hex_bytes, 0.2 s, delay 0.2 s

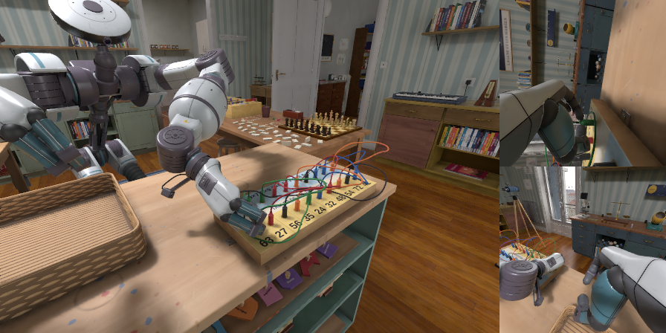R -287 146 339, 30 88 38, 78 0 -62, 12, tips 24 35 133, 26 81 136, 9 54 93. L 20 310 396, 76 63 13, -29 16 94, 2, tips 23 -41 132, 28 -73 134, 9 -55 86. Camera 372, -1 41 91, 100 2 0

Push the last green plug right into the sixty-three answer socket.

7FF800800800800800E628008008008008008008008008007C37F5738800800800D067FB7F380080A81380A80080480D
